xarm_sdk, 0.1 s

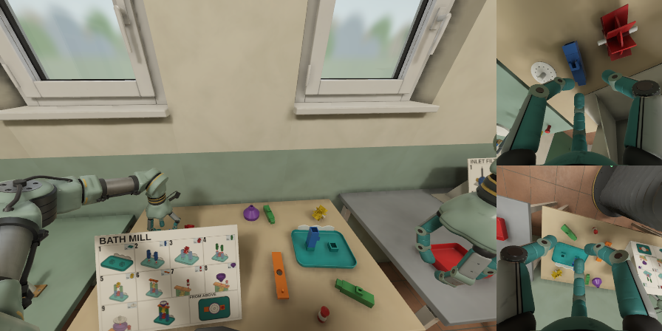R 346 -287 387, 0 0 -100, 0 100 0, 39, tips 0 -47 147, 15 9 147, -15 9 147. L 506 465 118, -3 12 -99, 23 -97 -13, 38, tips 0 47 146, 15 -8 147, -15 -9 146. Base. Head 12 30. Camera 114 19 688, 85 17 -50, 20 -98 0
right.set_servo_cartesian([346.2, -287.4, 386.5, 180.0, -0.1, -180.0])
right.set_gripper_position(232)
right.move_thumb(0.0, -46.8, 146.9)
right.move_index(15.4, 8.7, 147.2)
right.move_middle(-15.4, 8.7, 147.2)
left.set_servo_cartesian([505.5, 465.2, 117.6, -172.8, 0.1, 13.2])
left.set_gripper_position(229)
left.move_thumb(0.0, 46.9, 146.1)
left.move_index(15.0, -8.4, 146.5)
left.move_middle(-15.1, -8.6, 146.5)
base.move(0.0, 0.0, 0.0)
head.move(11.5, 29.7)

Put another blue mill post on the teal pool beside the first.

right.set_servo_cartesian([346.3, -287.4, 386.5, 180.0, -0.1, -180.0])
right.set_gripper_position(230)
right.move_thumb(0.0, -46.5, 147.1)
right.move_index(15.8, 9.0, 147.6)
right.move_middle(-15.8, 9.0, 147.6)
left.set_servo_cartesian([505.2, 498.1, 79.8, -178.4, 0.3, 2.1])
left.set_gripper_position(230)
left.move_thumb(0.0, 47.2, 146.1)
left.move_index(14.8, -8.7, 146.9)
left.move_middle(-15.3, -8.5, 146.4)
base.move(0.0, 0.1, 0.0)
head.move(11.6, 29.7)
